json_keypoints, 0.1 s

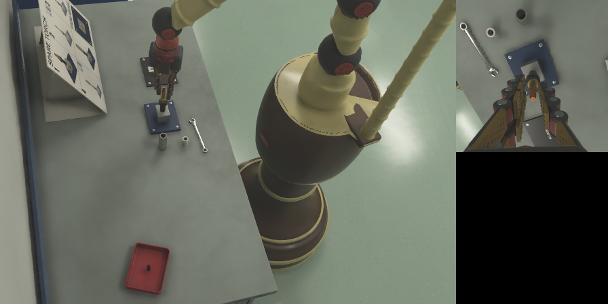R 515 -164 159, -1 0 -100, 88 -48 -1, 18. Base. Camera 932 759 1432, -33 -43 -84, -90 42 14
{"arm": {"points": [516.1, -164.4, 279.3, 498.6, -154.9, 159.4, 532.1, -173.2, 159.2]}, "base": [0.0, 0.0, 0.000]}

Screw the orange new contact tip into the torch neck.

{"arm": {"points": [514.2, -162.8, 279.7, 503.1, -162.6, 159.8, 523.3, -163.0, 159.6]}}
